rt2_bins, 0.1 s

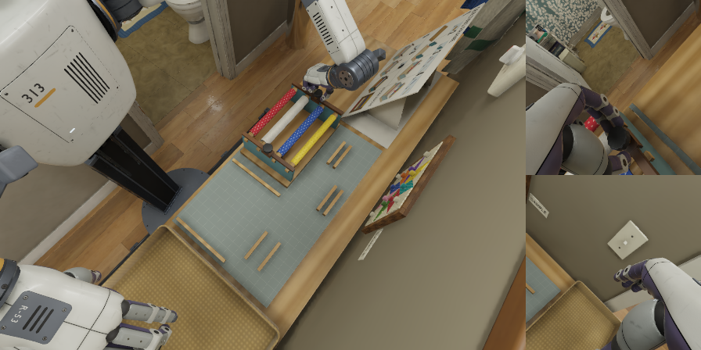R 445 -230 437, 0 0 -100, 100 0 0, 96, tips 15 -12 123, 21 106 124, 4 106 125, -13 107 122, -28 104 102. L 500 426 139, 0 0 -100, 87 -49 0, 30, tips 15 -24 124, 24 -68 125, 7 -69 125, -10 -40 66, -22 -39 60. Base. Camera 593 -128 802, -18 32 -93, 90 44 -2

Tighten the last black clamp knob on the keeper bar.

0 128 128 128 128 128 128 0 128 128 128 128 128 128 128 128 128 128 128 128 128 128 128 128 128 128 128 128 128 191 128 127 128 127 125 128 128 129 128 128 128 128 128 128 128 128 128 128
